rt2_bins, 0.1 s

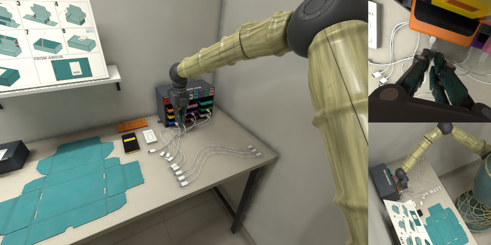R 826 47 88, -1 0 -100, 44 -90 0, 11. Base. Camera 139 2 532, 83 3 -56, 3 -100 0

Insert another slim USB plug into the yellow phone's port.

0 129 129 128 128 128 128 255 128 128 128
